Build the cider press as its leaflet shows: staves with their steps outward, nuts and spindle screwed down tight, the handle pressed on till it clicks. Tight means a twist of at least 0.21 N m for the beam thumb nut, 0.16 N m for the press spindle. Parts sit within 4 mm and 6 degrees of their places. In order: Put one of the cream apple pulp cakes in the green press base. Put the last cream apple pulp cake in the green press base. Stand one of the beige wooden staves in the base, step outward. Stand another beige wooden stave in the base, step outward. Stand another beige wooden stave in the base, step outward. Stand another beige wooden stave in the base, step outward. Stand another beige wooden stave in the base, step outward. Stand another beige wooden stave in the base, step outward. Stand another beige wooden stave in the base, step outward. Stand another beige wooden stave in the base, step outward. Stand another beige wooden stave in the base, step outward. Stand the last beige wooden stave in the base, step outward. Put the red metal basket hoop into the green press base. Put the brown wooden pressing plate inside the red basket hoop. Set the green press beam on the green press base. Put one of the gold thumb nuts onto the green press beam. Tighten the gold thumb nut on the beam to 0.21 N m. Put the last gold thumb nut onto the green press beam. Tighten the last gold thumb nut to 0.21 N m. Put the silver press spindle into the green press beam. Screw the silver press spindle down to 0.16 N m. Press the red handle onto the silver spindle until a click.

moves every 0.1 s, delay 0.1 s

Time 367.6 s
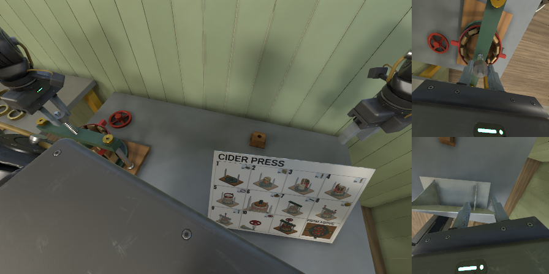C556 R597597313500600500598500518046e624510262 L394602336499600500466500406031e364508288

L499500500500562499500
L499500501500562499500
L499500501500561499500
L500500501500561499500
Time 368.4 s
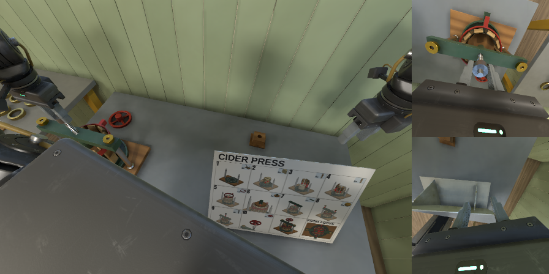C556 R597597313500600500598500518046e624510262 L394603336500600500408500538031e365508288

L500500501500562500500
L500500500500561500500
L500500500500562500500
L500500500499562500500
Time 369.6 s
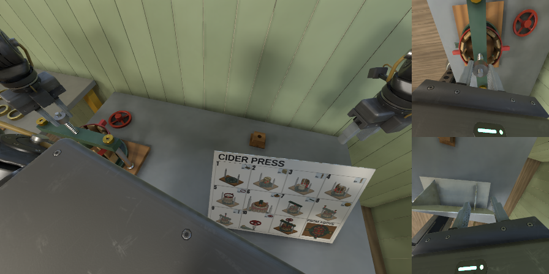C556 R597597313500600499598500518046e624510261 L393603336500600500556500583031e365507288

hold
L501500500500500500500
L501500500500496500500
L500500499500478500500
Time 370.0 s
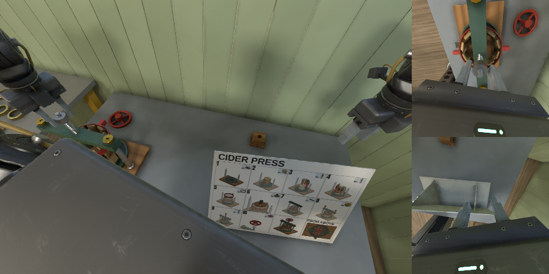C556 R597597313500600499598500518046e624510261 L394603336500600500556500583039e365507289

L500500499500457500500
L500500500500444500500
L500500500500440500500
L500499500500439500500
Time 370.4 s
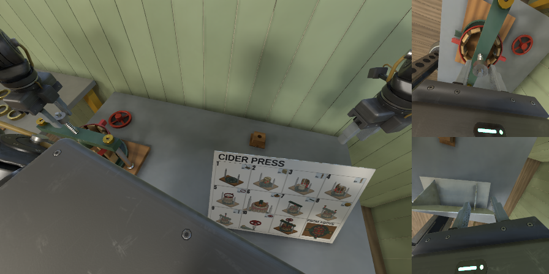C556 R597597313500600499598500518046e624510262 L394603336500600500505500600039e365507289

L500499499500440500500
L500499499500440500500
L500500500500440500500e498504500
L500500500500440500500
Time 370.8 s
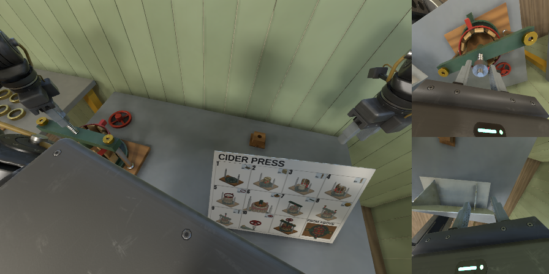C556 R597597313500600499598500518046e624510261 L394603336500600500432500573039e365507288

L500500500500440500500
L500500500500440500500
L500500500500440500500
L501500500500440500500
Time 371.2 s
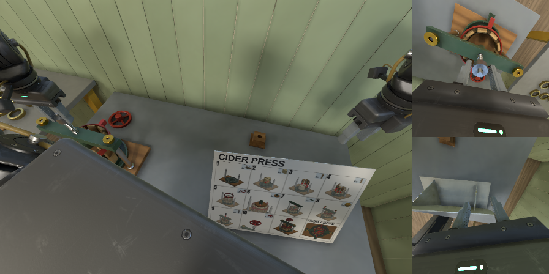C556 R597597313501600499598500518046e625510261 L394603336500600500400500503039e364508288

L500500500499440500500
L500500500499440500500
L500500500500440500500
L500500500500439500500
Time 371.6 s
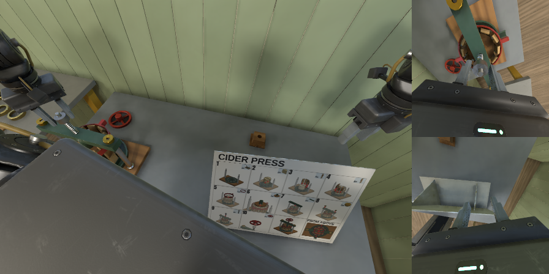C556 R597597313500600499598500518046e624510261 L394603336500600500434500425039e364509288

L500499499500439500500
L500499499500440500500
L500500500500444500500
L500500500500462500500
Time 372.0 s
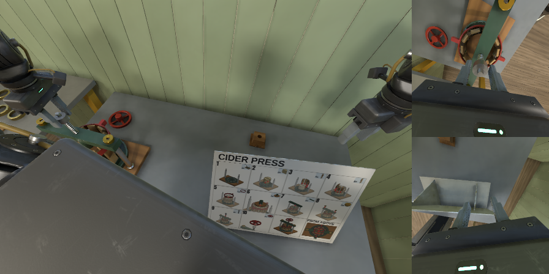C556 R597597313500600499598500518046e624510262 L394603336500600501506501400039e364509288

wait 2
L500500500500500500500
hold
L500500500500500500493
hold
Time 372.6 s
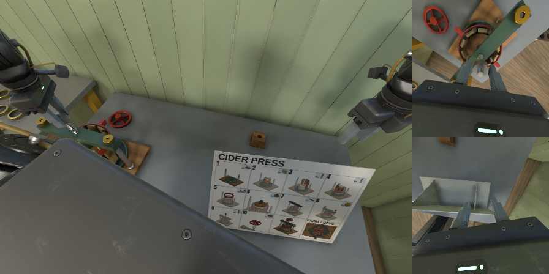C556 R597597313500600499598500518046e624510262 L394603336500600500522500402039e364509288

hold
L500500500500500500493
hold
hold
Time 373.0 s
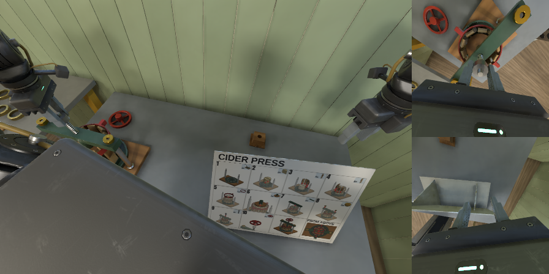C556 R597597313500600499598500518046e624510262 L394603336500600500522500402032e364509288

L500500500500512500500
L500500500500532500500
L500500500500550500500
L500500500500557500500
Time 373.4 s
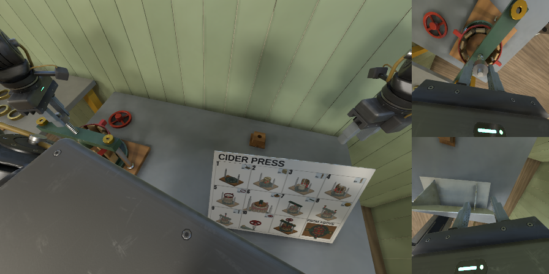C556 R597597313500600499598500518046e624510261 L394603336500600500505500400031e364509288

L500500500500559500500
L500500500500559500500
L500500500500560500500
L500500500500560500500
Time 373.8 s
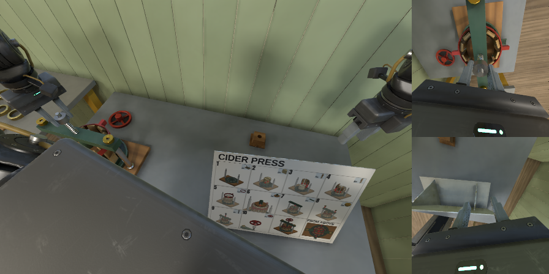C556 R597597313500600499598500518046e624510261 L394603336500600500435500424031e364508288

L500500500500559500500
L500500500500559500500
L500500500500559500500e498502499
L500500500500560500500
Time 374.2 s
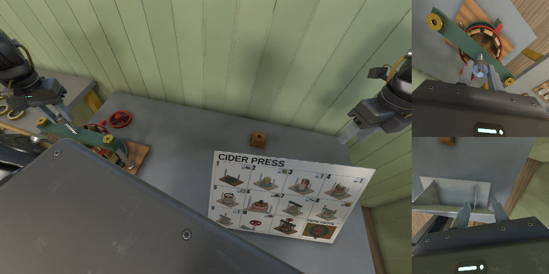C556 R597597313500600499598500518046e624510261 L394604336500600500400500491031e365508289

L500500500500560500500
L500500500500559500500
L500500500500559500500
L500500500500559500500
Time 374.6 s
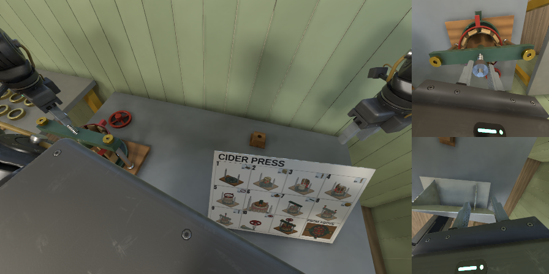C556 R597597313500600499598500518046e624510261 L394604336500600500424500565031e365508289

L500500500500559499500
L499500500500559499500
L499500500500548499500
L499500500500528500500
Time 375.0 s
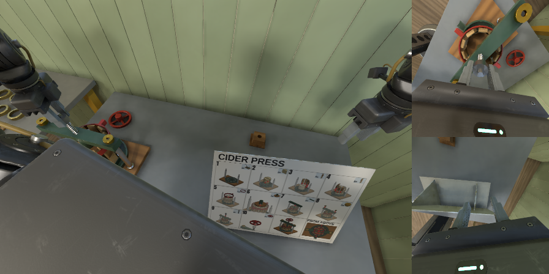C556 R597597313500600499598500518046e624510261 L394604336500600500490500599032e365508289

hold
hold
hold
L500500500500510500500
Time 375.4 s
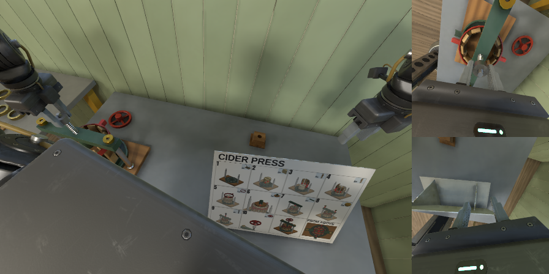C556 R597597313500600499598500518046e624510261 L394604336500600500513500599031e365508289

L500500500500517500500
L500500500500515500500
L500500500500508500500
hold
